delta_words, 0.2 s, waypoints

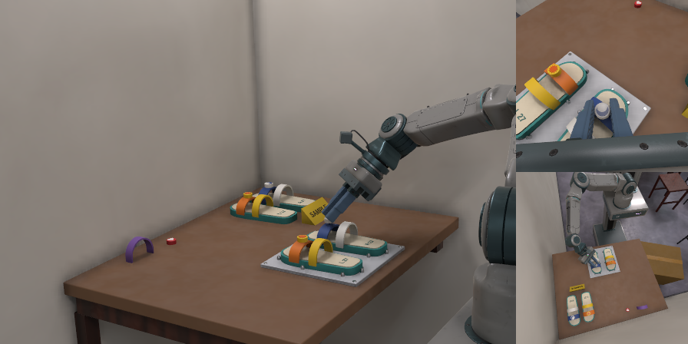R 128 589 1731, -69 71 -13, -19 0 98, 21. Base. Camera 665, -1 27 96, 100 5 0

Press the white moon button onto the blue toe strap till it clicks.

R left 1 down 4 near 1 tipaway 0 close 21 B500500500
